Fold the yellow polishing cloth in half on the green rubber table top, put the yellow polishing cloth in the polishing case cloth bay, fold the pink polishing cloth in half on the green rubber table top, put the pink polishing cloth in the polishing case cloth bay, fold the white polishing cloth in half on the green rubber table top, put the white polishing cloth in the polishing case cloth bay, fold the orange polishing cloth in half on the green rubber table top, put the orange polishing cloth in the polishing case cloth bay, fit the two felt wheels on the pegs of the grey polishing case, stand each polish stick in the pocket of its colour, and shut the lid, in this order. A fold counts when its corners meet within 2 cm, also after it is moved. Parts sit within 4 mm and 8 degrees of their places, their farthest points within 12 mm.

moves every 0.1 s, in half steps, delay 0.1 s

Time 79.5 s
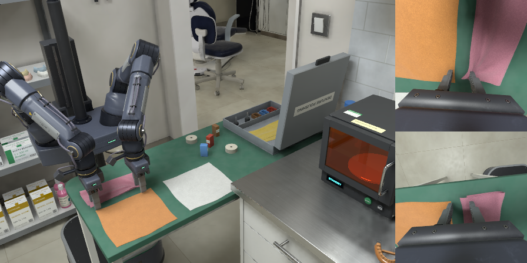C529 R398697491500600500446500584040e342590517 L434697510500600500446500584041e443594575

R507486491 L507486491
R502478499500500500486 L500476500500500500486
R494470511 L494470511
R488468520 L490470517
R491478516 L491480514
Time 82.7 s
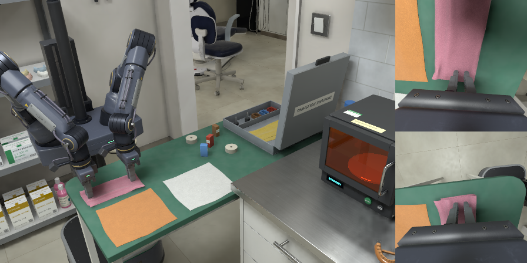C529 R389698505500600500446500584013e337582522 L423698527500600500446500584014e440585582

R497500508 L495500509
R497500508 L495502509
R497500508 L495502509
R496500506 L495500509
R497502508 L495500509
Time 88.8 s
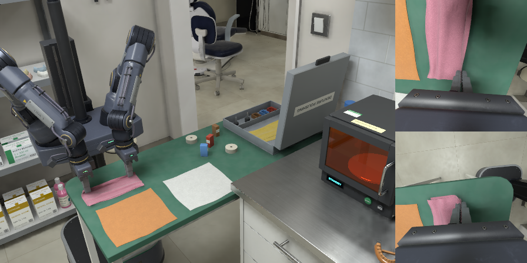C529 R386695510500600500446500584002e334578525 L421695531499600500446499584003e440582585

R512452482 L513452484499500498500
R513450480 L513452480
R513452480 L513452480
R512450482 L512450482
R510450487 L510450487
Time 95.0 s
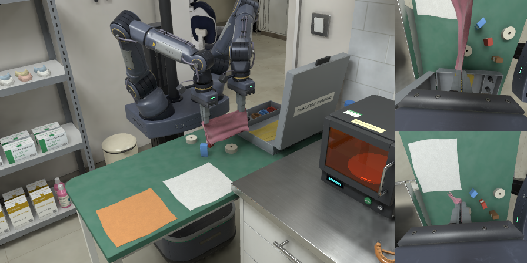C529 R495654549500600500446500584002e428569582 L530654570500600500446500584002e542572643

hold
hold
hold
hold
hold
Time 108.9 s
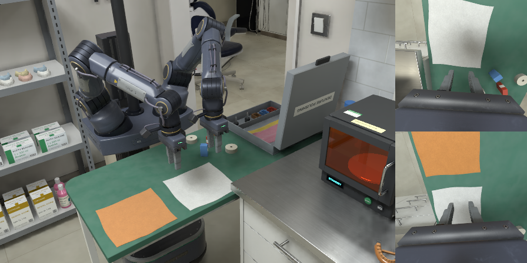C529 R468672505500600500446500584035e402582538 L503671527500600500446500584035e504583602

R540516443 L538518444
R537524447 L535526447
R533538452 L533538452
R525548460 L526548462
R516560474 L516560476
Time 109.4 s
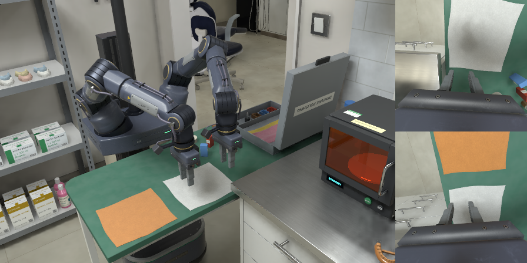C529 R479681489500600501446500584035e415599531 L514681512500600500446500584035e505600587

R506566489 L506566489
R502562499 L502562499
R501554502 L501554502
R499540503 L501538502
R498524501 L498524501
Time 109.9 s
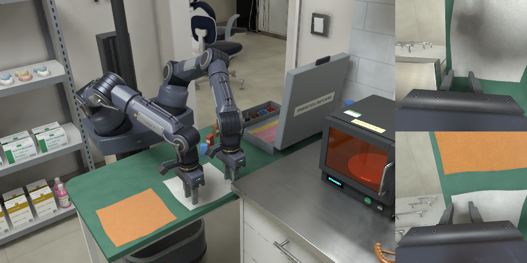C529 R480695488500600500446500584035e419607528 L515695510500600500446500584035e506608583

R499512503 L496512501
hold
L499498503
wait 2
R499500503 L499500503
R499504503 L499504503
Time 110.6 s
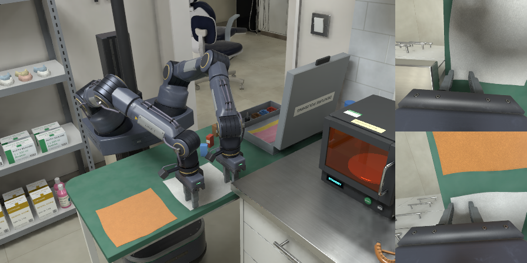C529 R480698488500600500446500584035e419608528 L515698510500600500446500584035e506609583

R498506501 L499506503
R498506501 L498506501
R498506501 L500504500
R498506501500500500495 L500506500500500500495
hold
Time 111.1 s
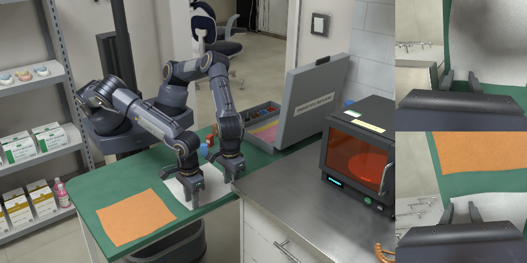C529 R480699488501600500446500584035e419609527 L515699510500600500446500584035e506610582

L499506503
hold
L501504502
hold
R497504503501500502495 L500504500500500500495
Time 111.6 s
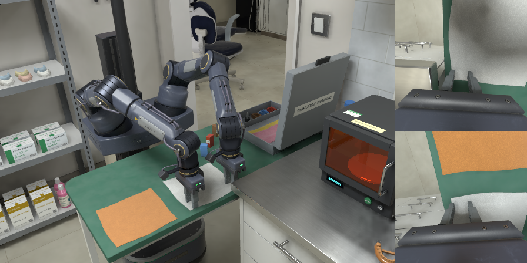C529 R480699488501600500446500584031e419609527 L515699510500600500446500584031e506610582

L499504503
R497504503500500500495 L499504503500500500495
hold
R497506503500500500495 L499504503500500500495
hold
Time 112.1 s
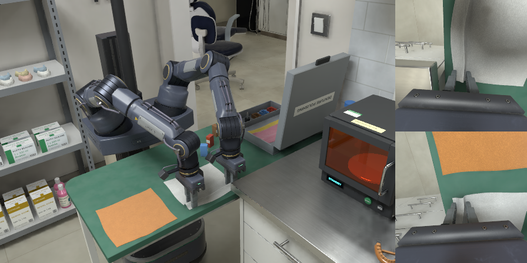C529 R480699488501600500447501585018e419609527 L515699510500600500446500584018e506610582

R497504503501500502494 L499504503500500500495
hold
R497506503500498500497 L499506503500500500496
hold
R497506503501500502497 L498504505
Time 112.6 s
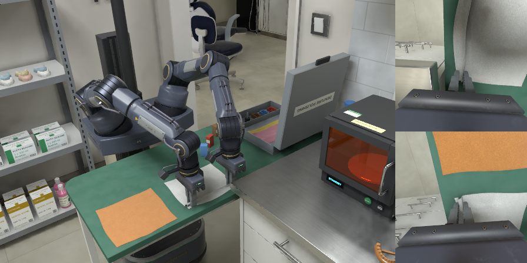C529 R480699488501600500446501584010e419609527 L515699510500600500446500584010e506610582

R497504503
L499504503500500500497
R497506503500500500500 L497506503
L499506503
hold
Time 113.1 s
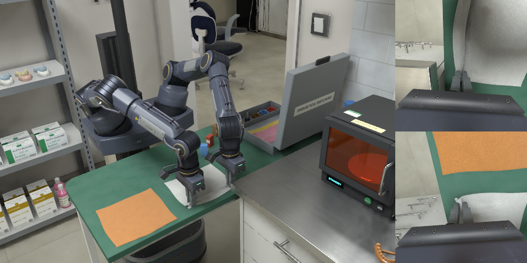C529 R480699488500600499446501584009e419609528 L515699510500600499446501584004e506610583

L499504503
hold
hold
hold
L499506503
hold
hold
L499504503
hold
hold
L499506503
hold
hold
L499504503
hold
hold
L499506503
hold
hold
L499504503
hold
hold
L499506503
hold
hold
hold
L499504503
hold
hold
L499506503
hold
hold
L499504503
hold
L499506503
hold
hold
L499504503
hold
hold
L499506503
hold
hold
hold
L499504503
hold
hold
L499506503
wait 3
L499504503
hold
hold
R496500506 L500500504
R494494507500500500500 L498494505500502500500
R493484509497500499500 L495484509497502499495
R492476512495500498500 L492476512495500498500
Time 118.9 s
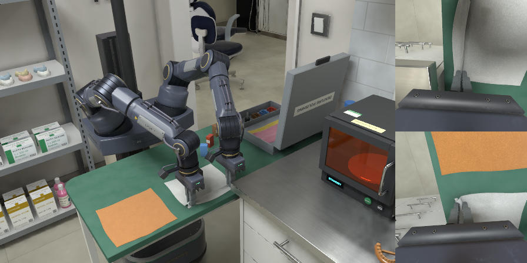C529 R479697489500600499446501584008e418607528 L514698511500600499447501585003e507608584

R491472514494500496500 L491472514494500496500
R489474515494500496500 L491474516494500496500
R488476518494500496500 L490476519494500496500
R487476522494500496500 L489476522494500496500
R487478522494500496500 L487478522494500496500
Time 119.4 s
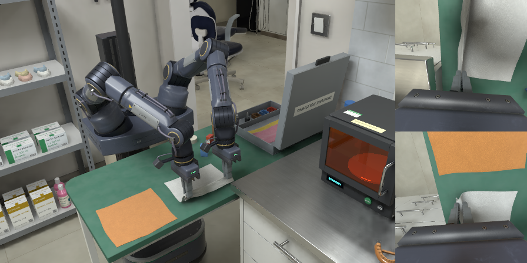C529 R477691493504600493446508584008e413597531 L512691515504600493447508584002e506597590

R485480523494500496500 L485480523494500496500
R484484526494500496500 L484482526494500496500
R484484526494500496500 L484484526494500496500
R484488526494500496500 L484488526494500496500
R483490526494500496500 L483492528494500496500
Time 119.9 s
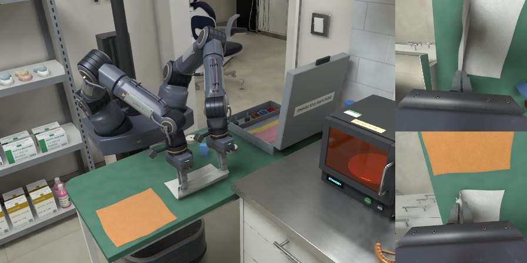C529 R473687498508599488447514584008e409589534 L508687521507599488447514584002e505590595

R481494529492500497500 L483494528494500496500
R483496528492500497500 L483496526494500496500
R483500528494500496500 L484500526492500497500
R482502524494500496500 L484502526492500497500
R484504526494500496500 L484504526494500496500
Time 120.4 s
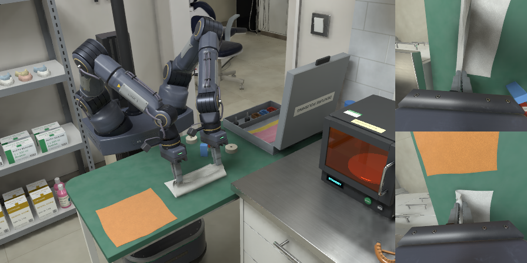C529 R469686506512598482448522582008e404581541 L504686528511598481448522582002e502581601

R486508525495500498500 L486506525494500496500
R487510520494500496500 L487510522493500494500
R487512520494500496500 L487514520493500494500
R486516519492500497500 L488516520494500496500
R490518517492500497500 L490516517494500496500
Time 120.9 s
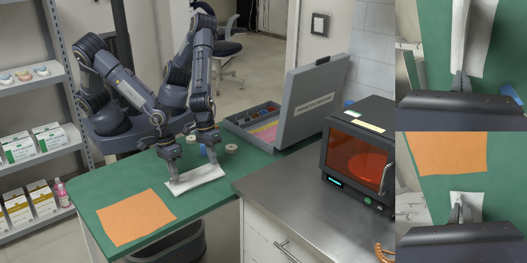C529 R465690511515596476449529581008e405577545 L500690534515596476449528581002e497578603

R491518516494500496500 L493518514494500496500
R492518512495500498500 L494518511494500496500
R495516509497500497500 L495516509
R496512506 L497512508497500499500
hold
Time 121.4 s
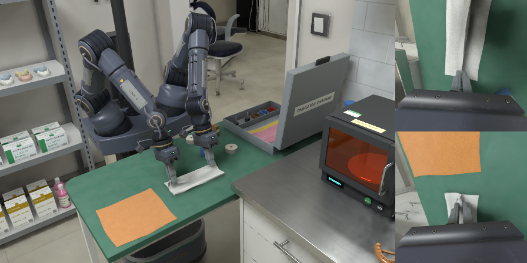C529 R464694514518594472449533580008e408577548 L499694536518594472450533580002e493577601

R499500503498500501500
R499498503
hold
hold
R498498501500500500506 L498498501499500498512
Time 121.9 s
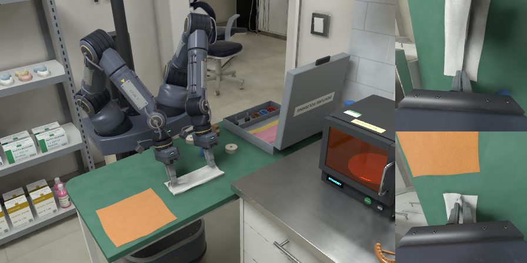C529 R464695514518594472449534579008e409576548 L499694536518594472450533580002e492577601

hold
L499498503
R501498502
hold
hold
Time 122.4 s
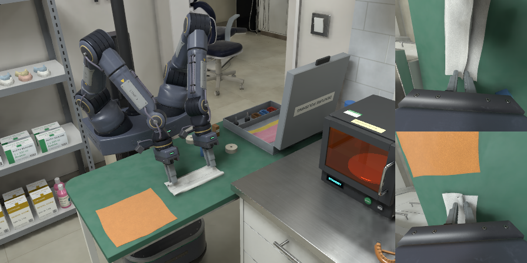C529 R464694514518594472449533579014e409576548 L499694536518594472450534580014e492577601

R498498501500500500508 L498498501500500500508
hold
R499496503499500498508 L499496503500500500508
hold
R499498503501500502503 L499498503501500502503
